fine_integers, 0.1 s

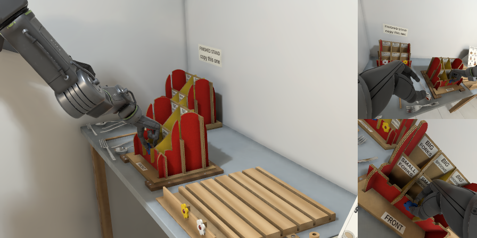R 523 -65 64, 2 -1 -100, 99 -16 2, 5, tips 13 27 104, 13 50 106, 5 38 52, -9 35 47, -18 35 42. L 481 285 223, -16 -78 -60, -98 17 4, 14, tips 13 -21 104, 13 -58 105, 6 -36 62, -8 -34 55, -18 -33 50. Base. Camera -193 -1320 612, 53 79 -31, 82 -57 -6
52345,-6450,6372,23761,20281,134,455,1319,2703,10396,1308,5046,10567,541,3789,5248,-877,3511,4689,-1847,3503,4238,48084,28470,22253,15107,-17515,7080,1375,1263,-2082,10419,1265,-5797,10519,550,-3637,6194,-801,-3400,5513,-1761,-3261,4992,0,0,0

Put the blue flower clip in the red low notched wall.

52303,-6484,6273,23772,20275,106,616,1319,2503,10396,1313,5093,10525,538,3791,5240,-896,3528,4682,-1801,3458,4261,48114,28466,22247,15100,-17528,7069,1404,1276,-2090,10421,1255,-5765,10517,549,-3700,6127,-802,-3402,5513,-1742,-3262,5005,2,-3,1
